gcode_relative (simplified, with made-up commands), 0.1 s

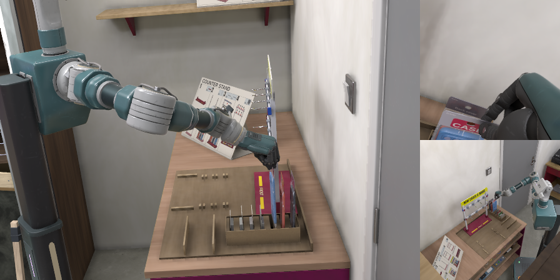R 460 -471 258, 31 -3 -95, 62 -75 23, 0, tips 15 42 124, 17 53 126, 6 43 67, -10 40 60, -21 40 54. Base. Camera -526 -1498 903, 56 75 -36, 78 -62 -8

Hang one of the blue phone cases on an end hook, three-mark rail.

G91 G1 X4.5 Y17.8 Z13.3 A-0.1 B-0.2 C-0.3 S0.0
M100 (middle) 0.0 0.0 -1.4
M100 (ring) 0.0 1.0 -0.3
M100 (little) -0.5 1.2 -1.0
